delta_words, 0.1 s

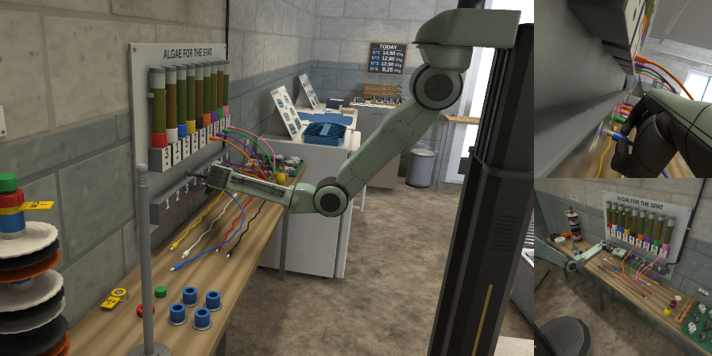R -176 523 1461, -27 79 55, 22 -51 83, 2, tips 23 39 128, 25 67 130, 8 54 76, -14 51 67. Camera 1400, 2 31 95, 100 -5 0

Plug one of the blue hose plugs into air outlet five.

R left 1 up 1 tipaway 0 close 2t502508496i501492495m500499501r500500500
